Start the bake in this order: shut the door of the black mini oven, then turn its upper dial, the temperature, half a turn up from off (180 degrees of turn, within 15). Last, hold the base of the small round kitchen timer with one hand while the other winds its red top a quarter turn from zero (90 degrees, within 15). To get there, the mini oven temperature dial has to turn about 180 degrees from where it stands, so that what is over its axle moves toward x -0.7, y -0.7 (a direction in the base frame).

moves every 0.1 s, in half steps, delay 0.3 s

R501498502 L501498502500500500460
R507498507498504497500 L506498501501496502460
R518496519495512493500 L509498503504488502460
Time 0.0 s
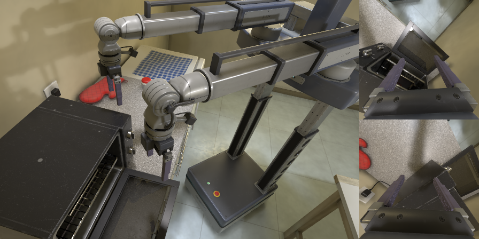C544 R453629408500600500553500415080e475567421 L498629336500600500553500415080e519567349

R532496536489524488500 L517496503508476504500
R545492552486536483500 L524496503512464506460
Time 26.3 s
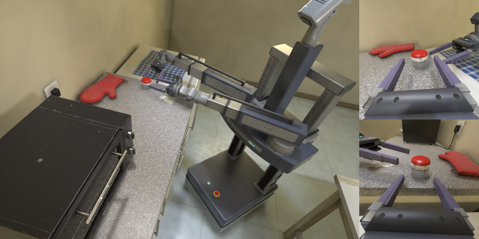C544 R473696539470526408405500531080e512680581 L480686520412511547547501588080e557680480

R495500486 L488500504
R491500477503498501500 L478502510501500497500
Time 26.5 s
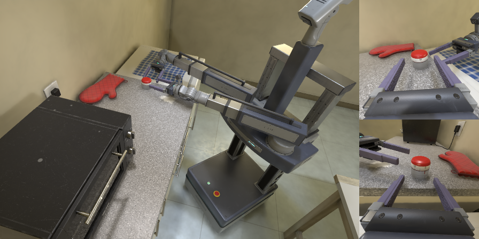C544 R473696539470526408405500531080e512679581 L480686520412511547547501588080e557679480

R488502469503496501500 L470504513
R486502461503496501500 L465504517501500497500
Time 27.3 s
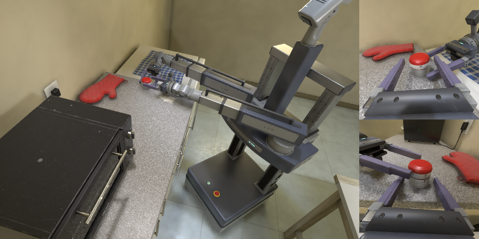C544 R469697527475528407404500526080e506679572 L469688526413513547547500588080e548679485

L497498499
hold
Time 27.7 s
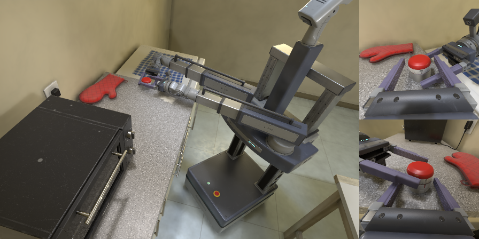C544 R468698524476529407403500525080e504679569 L466688527413514547547500588080e543679487

hold
R500498500500500500492 L502498499500500500492
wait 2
R501496497500500500492 L501496497
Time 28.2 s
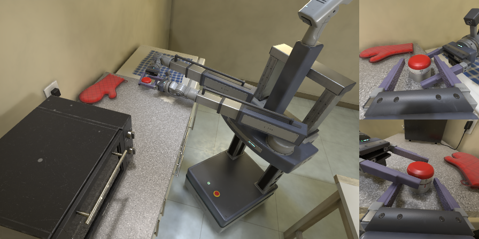C544 R468698524476529407403500525080e505679569 L466688527413514547547500588080e543679487

R501496497500500500492 L501496497500500500492
R501498497500500500492
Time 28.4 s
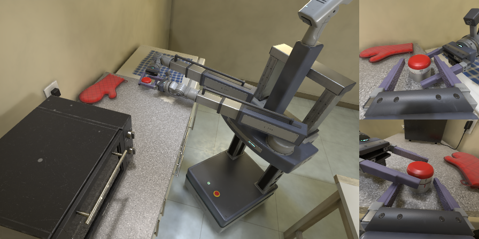C544 R468698524476529407403500525076e505679569 L466689527413514547547500588078e543679487

R502498499500500500492 L502498499500500500492
hold
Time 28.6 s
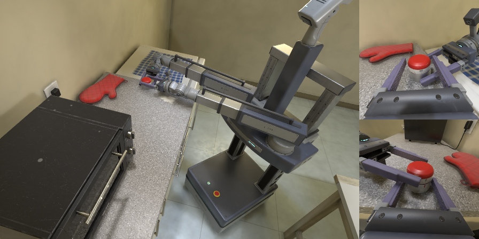C544 R468698524476529407403500525068e505679569 L466688527413514547547500588072e543679487

L501498497
R502498499500500500492
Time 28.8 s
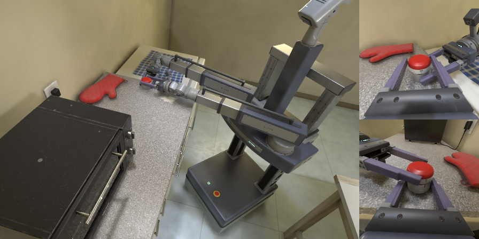C544 R468698524476529407403500525062e504679569 L466688527413514547547500588064e543679487

L501498497500500500492
L501498497500502500500
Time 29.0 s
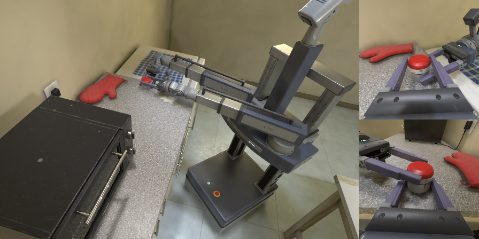C544 R468698524476529407403500525061e505679569 L466688527413514547547500588061e543679487

L501500497499504498500
L501502497499508498500
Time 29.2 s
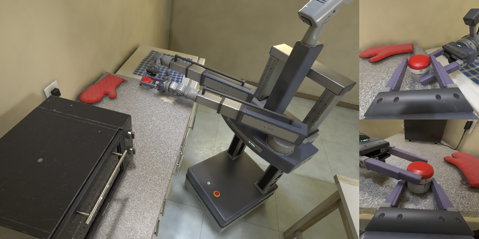C544 R468698524476529407403500525061e505679569 L466688527413514547547500588061e543679487

L501502497499510498500
L501502497501516497500
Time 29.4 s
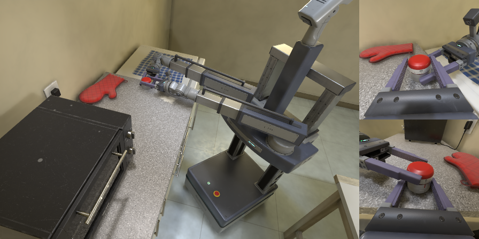C544 R468698524475529407403500526061e505679569 L466688527413514547548500588061e543679487

L500504500501522497500
L500504500501532497500
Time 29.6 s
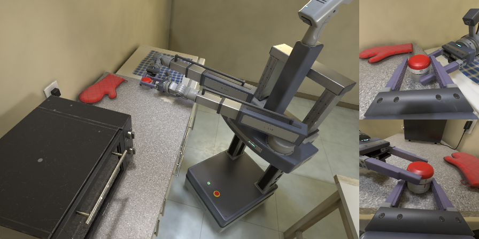C544 R468698524475529408403500526061e505679569 L466688527414514549550500587061e543679486

L501504502499540498500
L501502502499548498500
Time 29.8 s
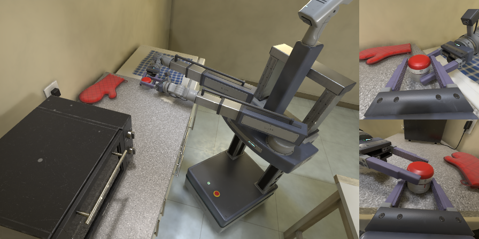C544 R468698524475529408403500526061e505679569 L466688528417514553554500584061e541679484

L502500503499554498500
L502500503500556500500
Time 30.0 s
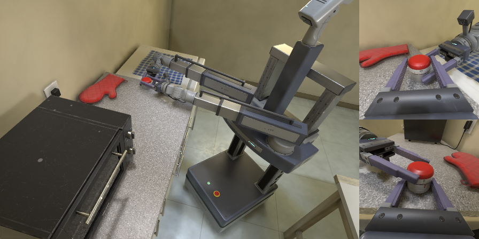C544 R468698524475529408403500526061e505679569 L467688528423514562562500578061e538679480

L502500503500556500500
L504500502500556500500
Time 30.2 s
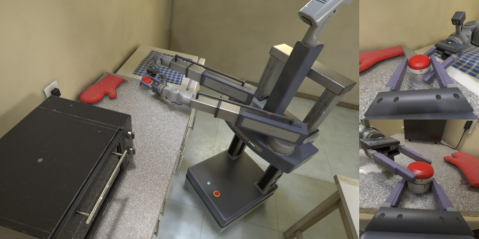C544 R468698524475529408403500526061e505679569 L467688528434514574574499567061e532679474

L504500502500556500500
R501498497 L506500501500556500500
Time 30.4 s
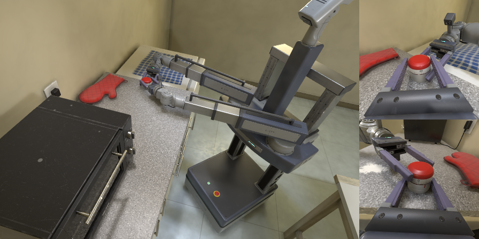C544 R468698524475529408403500526061e505679569 L467688528450514585586499551061e523679469

L506500501500558500500
L504498499500558500500
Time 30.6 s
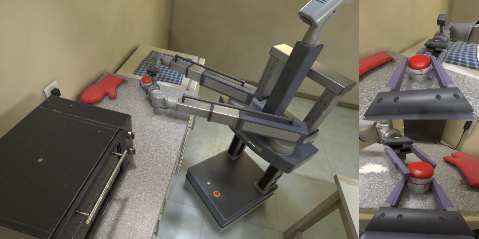C544 R468698524475529408403500526061e505679569 L467688529463514592593499538061e512679465

L506498498500556500500
L506498498500554500500
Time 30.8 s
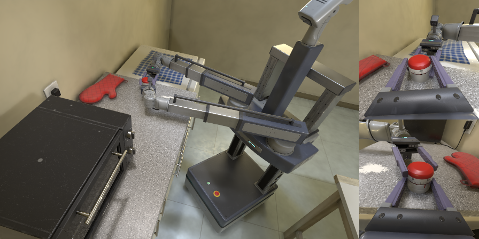C544 R468698524475529408403500526061e505679569 L468688529486514598599500514061e501679463

L505498497500550500500
L505498497500538500500
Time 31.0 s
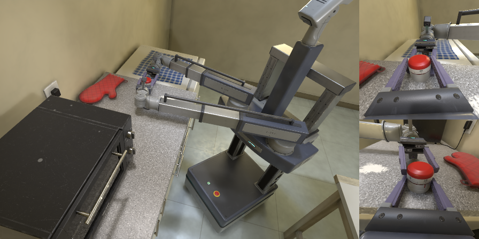C544 R468698524475529408403500526061e505679569 L468688529506514599600500494061e489679462

L503498498500526500500
L502498496500514500500
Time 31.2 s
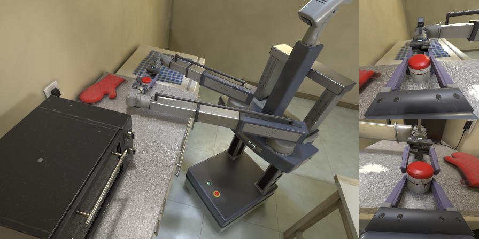C544 R468698524475529408403500526061e505679569 L469688529525514596597500475061e478679464

hold
hold
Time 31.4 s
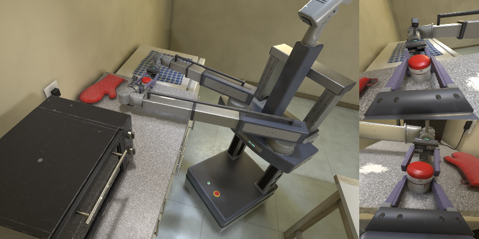C544 R468698524475529408403500526061e505679569 L469688528539514591592500461061e470679467

R502498499500500500500
hold
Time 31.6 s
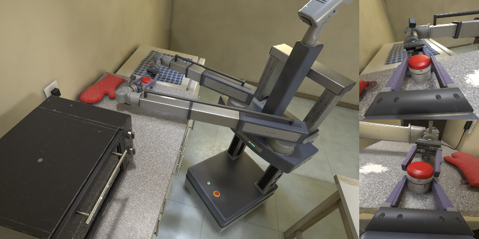C544 R468698524475529407403500526061e505679569 L469688528544514589590500456061e467679468

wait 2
R499498498500500500516 L501498497500500500516
hold
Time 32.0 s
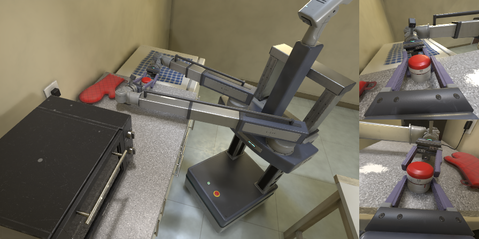C544 R468698524475529407403500526061e505679569 L469688528544514589590500456061e467679468

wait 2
R502496499
hold
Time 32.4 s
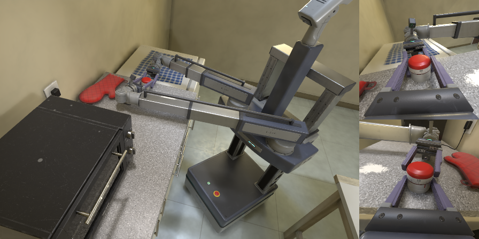C544 R468698524475529407403500526061e505679569 L469688528544514589590500456064e467679468

hold
R503496508 L497496492
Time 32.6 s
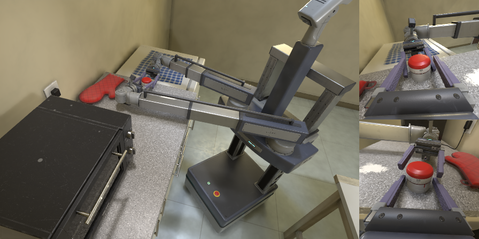C544 R468698524475529408403500526077e505679569 L469688528544514589590499456077e467679468

R505494518500502500500 L492494481502498499500
R509492535498504501500 L484492463502494499500
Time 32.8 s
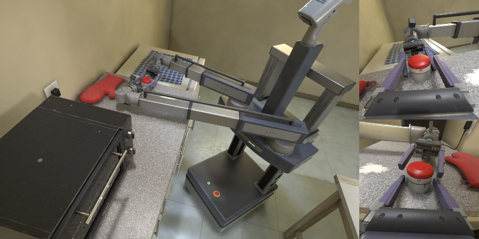C544 R468698524475529407403500526077e505679569 L469688528544514589590499456077e467679468

R517488549497506502500 L481488448504492499500
R521478559492508503500 L484478438508492497500
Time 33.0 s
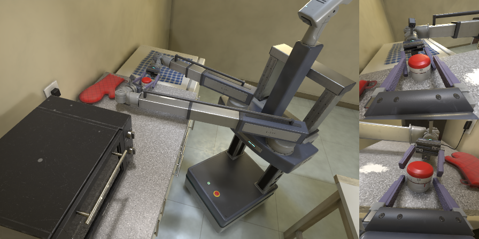C544 R468698525475529407403500526077e505679569 L469688527544514589590499456077e466679468

R521464559486508505500 L490464436514494495500
R520450554478504508500 L500450437520496491500
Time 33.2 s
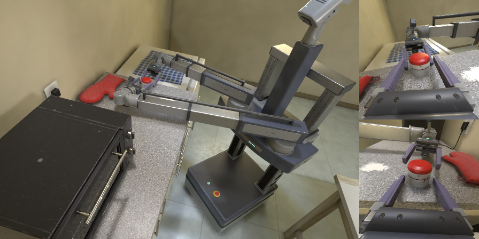C544 R469697529473528408404500528077e506679572 L467688523542513590591499458077e466679464

R518438548474502508500 L509438438525498490500
R513442537476500507500 L514442449523500491500
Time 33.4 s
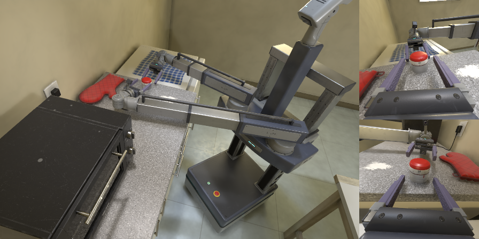C544 R471695536470524408405500531077e510679577 L465685517539509591592499461077e466679458

R511454526482500505500 L510454462519500492500
R507472514489500505500 L506470477511500495500
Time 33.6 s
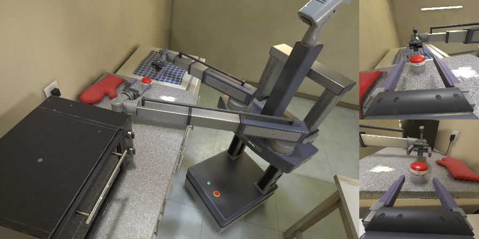C544 R473690541468516406405500532077e512679583 L465680510538501592592499462077e466679452

R503486505
hold
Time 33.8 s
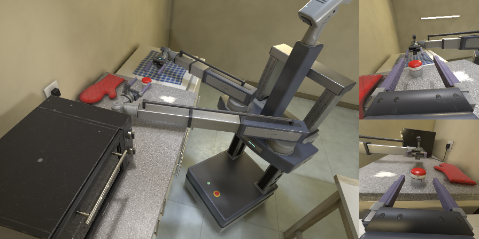C544 R474685545468508406405500532077e514679587 L466675505538492592592500462077e467679447

hold
hold
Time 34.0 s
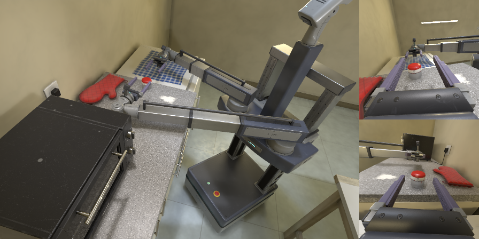C544 R475682547468504405405499532077e514679589 L467673504538489592592499462077e468679445

hold
hold
L503496501
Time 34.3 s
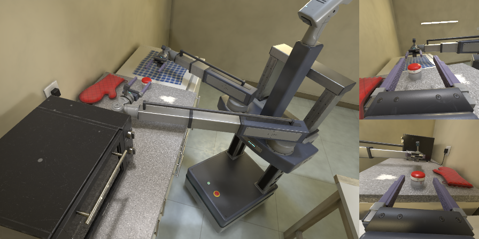C544 R475682547468504405405499532077e514679589 L467673504538489592592500462077e468679444

hold
R502496499
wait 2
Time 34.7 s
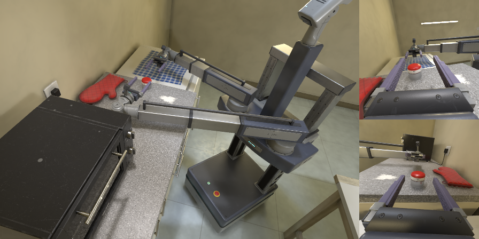C544 R475682547468504405405499532077e514679589 L467672504538488592592500462077e468679445

hold
hold
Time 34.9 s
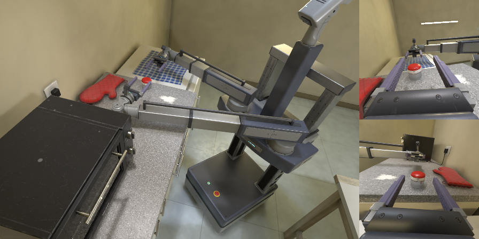C544 R475682547468504405405499532077e514679589 L467672504538488592592500462077e468679445

hold
hold
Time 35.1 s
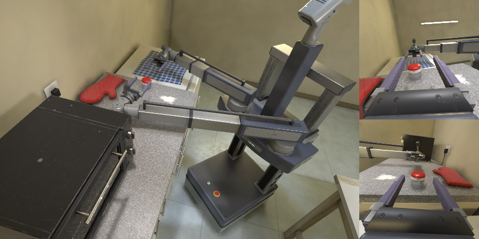C544 R475682547468504405405499532077e514679589 L467672504538488592592500462077e468679445

hold
hold
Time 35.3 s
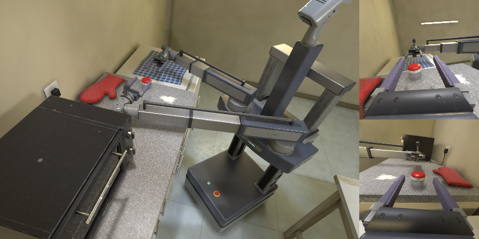C544 R475682547468504405405499532077e514679589 L467672504538488592592500462077e468679445

hold
hold
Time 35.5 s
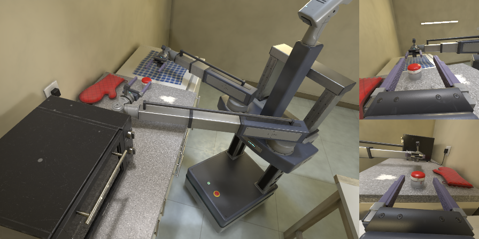C544 R475682547468504405405499532077e514679589 L467672504538488592592500462077e468679445

done
